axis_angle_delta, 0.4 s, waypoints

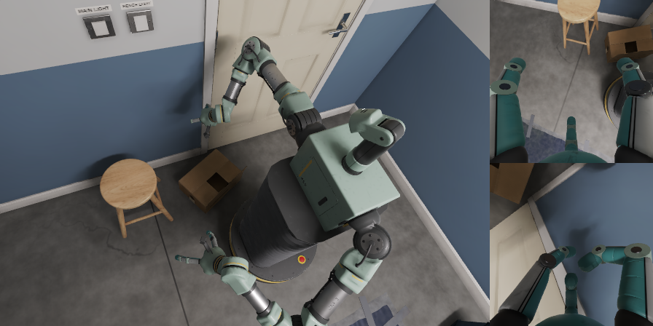R 281 -596 765, 22 -52 -82, 46 -69 56, 9, tips 0 0 147, 16 10 108, -17 9 108. L 502 16 836, 31 -48 -82, -71 -69 14, 142, tips 0 82 147, 71 -41 147, -71 -41 147. Camera 563 161 1931, -30 -35 -89, -91 39 15

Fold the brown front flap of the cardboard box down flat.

right position: -6.5 2.6 -9.0; rotation: 0.51 -0.11 -0.85 26.7; gripper: 1.0; index: 0.0 0.0 0.0; middle: 0.0 0.0 0.0
left position: -5.9 0.2 -11.6; rotation: -0.20 0.96 -0.18 5.4
